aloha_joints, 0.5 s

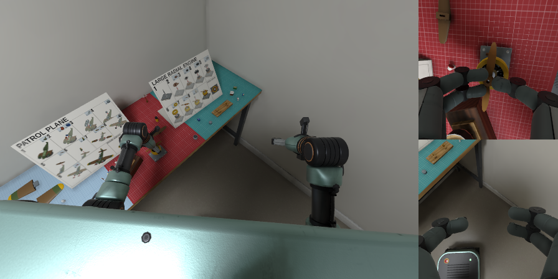R joints -11 7 136 2 -88 92, 459 -265 318, 60 -5 -80, 1 -100 8, 48, tips 0 -34 129, 12 32 130, -12 31 131. L joints 8 11 80 10 -74 50, 510 325 88, 23 3 -97, -60 -78 -16, 5, tips 0 13 130, 12 -8 130, -12 -9 130. Torso joints 937. Base. Camera 120 5 863, 50 4 -86, 8 -100 0
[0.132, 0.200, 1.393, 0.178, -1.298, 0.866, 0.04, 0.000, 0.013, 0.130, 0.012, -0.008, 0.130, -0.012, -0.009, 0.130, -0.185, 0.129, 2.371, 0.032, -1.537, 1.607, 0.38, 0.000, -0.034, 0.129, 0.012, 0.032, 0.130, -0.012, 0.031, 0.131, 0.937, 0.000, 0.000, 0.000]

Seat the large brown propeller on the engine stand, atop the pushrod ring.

[0.134, 0.201, 1.368, 0.188, -1.274, 0.855, 0.00, 0.000, 0.011, 0.129, 0.012, -0.005, 0.129, -0.012, -0.006, 0.127, -0.185, 0.129, 2.371, 0.032, -1.537, 1.607, 0.38, 0.000, -0.033, 0.129, 0.012, 0.032, 0.130, -0.012, 0.032, 0.130, 0.937, 0.000, 0.000, 0.000]
